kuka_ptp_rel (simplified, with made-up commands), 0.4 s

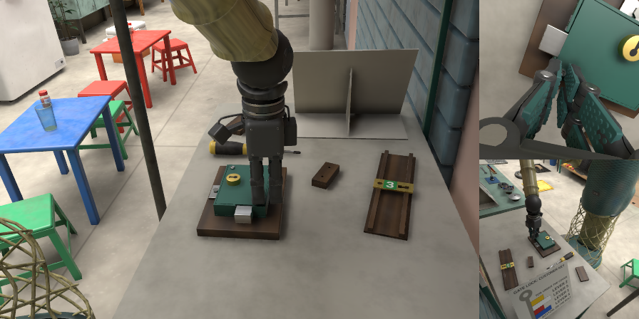R joints 125 24 34 108 -63 -47 63, 708 -130 863, -1 0 -100, 12 99 0, 8. Torso joints 612. Camera 638 -699 1276, 4 85 -52, 99 -10 -8

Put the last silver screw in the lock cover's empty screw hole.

PTP_REL {A1 3.72, A2 -4.67, A3 -6.87, A4 0.82, A5 7.31, A6 6.21, A7 36.60}
GRIP(0.0)
SET_torso({t1 0.9})
